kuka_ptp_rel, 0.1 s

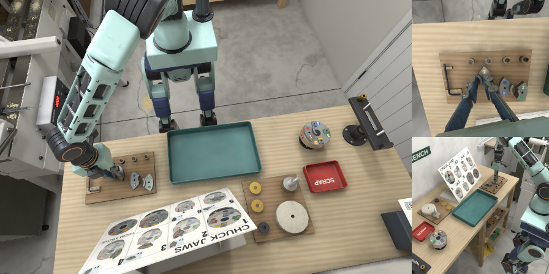R joints 4 52 -40 94 40 50 108, 485 -279 45, -1 -1 -100, -22 98 0, 17. Torso joints 414. Base. Camera 742 29 809, -41 5 -91, 16 99 -2

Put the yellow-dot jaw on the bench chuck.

PTP_REL {A1 0.02, A2 0.08, A3 0.02, A4 -0.10, A5 0.01, A6 0.03, A7 0.03}
